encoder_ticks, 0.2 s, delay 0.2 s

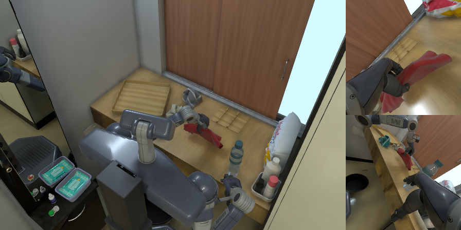R joints -50 -25 92 136 77 -100 -42, 293 -231 932, 15 15 -98, 71 67 21, 96, tips 15 -12 123, 21 105 125, 4 106 125, -13 107 122, -28 104 102. L joints 18 45 -47 86 20 -82 24, 587 88 891, 1 0 -100, -98 18 -1, 19, tips 15 -28 124, 21 -62 125, 4 -62 125, -12 -58 121, -27 -58 109. Torso joints 551. Base. Camera -453 -498 2235, 55 43 -72, 60 -80 -1
1479,1769,3099,3597,2921,911,1574,96,15,-12,123,21,105,125,4,106,125,-13,107,122,-28,104,102,2255,2566,1512,3030,2273,1118,2316,19,15,-28,124,21,-62,125,4,-62,125,-12,-58,121,-27,-58,109,551,0,0,2048

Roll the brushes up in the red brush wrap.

1479,1769,3099,3597,2921,911,1574,96,15,-12,123,21,106,124,4,106,125,-13,106,122,-28,105,102,2249,2576,1514,3006,2303,1099,2290,17,15,-29,124,21,-60,125,4,-62,125,-12,-59,122,-27,-58,109,551,0,0,2048
